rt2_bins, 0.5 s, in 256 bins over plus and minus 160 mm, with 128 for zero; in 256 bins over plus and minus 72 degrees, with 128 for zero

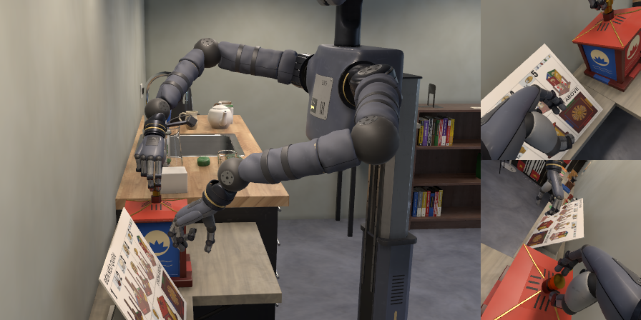R 570 -61 268, 3 6 -100, 29 95 7, 35, tips 14 22 124, 24 71 125, 7 72 125, -10 41 63, -21 38 56. L 521 250 203, -7 -12 -99, -87 50 0, 44, tips 15 -17 124, 23 -76 126, 6 -77 126, -10 -40 66, -22 -39 59. Base. Camera 771 1583 735, -25 -94 -23, -97 26 1

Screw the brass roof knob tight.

0 129 129 127 128 129 201 191 129 132 128 128 124 128 128 121 128 128 128 130 128 129 130 128 128 128 128 128 128 139 128 128 128 128 128 128 128 128 128 128 128 128 128 128 128 128 128 128
